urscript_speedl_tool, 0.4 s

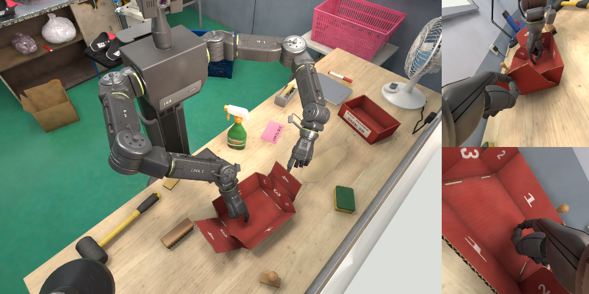R 52 901 400, -20 98 2, 69 15 -71, 0, tips 28 66 79, 24 90 102, 5 34 53, -9 31 49, -19 31 46. L 267 802 537, -6 99 -14, 41 15 90, 0, tips 27 -65 80, 23 -91 103, 4 -34 54, -8 -32 50, -18 -32 46. Base. Camera 919, 0 79 61, 100 0 0

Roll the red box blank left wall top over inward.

speedl(in_tool([-0.001, 0.000, 0.000, 0.00, 0.00, 0.00]), a=5) # right
rq_move(255) # right
set_thumb([0.000, 0.000, 0.000]) # right
set_index([0.000, 0.000, 0.000]) # right
set_middle([0.000, 0.000, 0.000]) # right
set_ring([0.000, 0.000, 0.000]) # right
set_little([0.000, 0.000, 0.000]) # right
speedl(in_tool([0.037, -0.049, 0.128, 0.00, 0.00, 0.00]), a=5) # left
rq_move(255) # left
set_thumb([0.000, 0.000, 0.000]) # left
set_index([0.002, -0.002, 0.000]) # left
set_middle([0.000, 0.000, 0.000]) # left
set_ring([0.000, 0.000, 0.000]) # left
set_little([0.000, 0.000, 0.000]) # left
set_base([0.000, 0.000, 0.000])
